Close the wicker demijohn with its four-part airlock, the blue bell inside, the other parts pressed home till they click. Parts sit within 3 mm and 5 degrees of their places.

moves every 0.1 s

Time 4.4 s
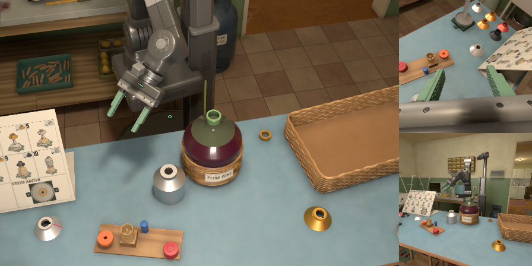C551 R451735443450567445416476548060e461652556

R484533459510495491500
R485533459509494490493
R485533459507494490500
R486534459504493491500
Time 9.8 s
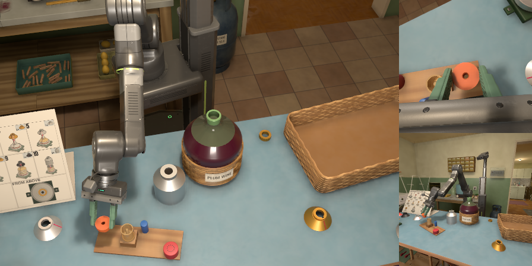C551 R438782399489583445402500520042e456679502

R509451522
R511455528500501500500
R512460534
R514464538
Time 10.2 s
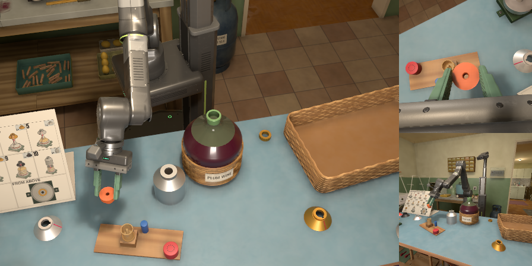C551 R443763412489583445402500521042e458666519

R516468541
R517473543
R517477546501499500500
R518479547
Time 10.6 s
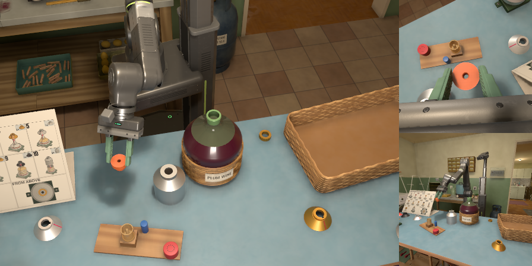C551 R449753428489583445402500520042e459657539

R520481546500498500500
R522482546500497500500
R524483545500497499500
R527483544500496499500
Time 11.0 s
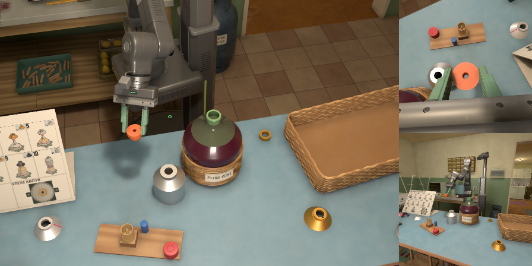C551 R459745448491582444401500517042e457651560

R530484542501494500500
R533485540501493500500
R537487537501491500500
R541489534500490499500
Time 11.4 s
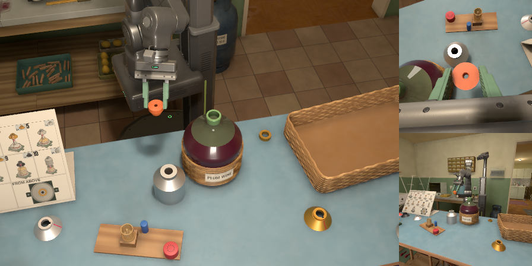C551 R475738467497583444400499505042e452650577

R544492528500489499500
R545494522501488500500
R542497514501488500500
R535499508500490499500
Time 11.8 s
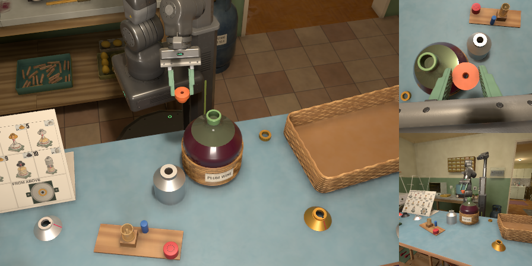C551 R494736475506583444401499488042e448651581

R526501504500493499500
R517501503500496499500
R508500501
hold
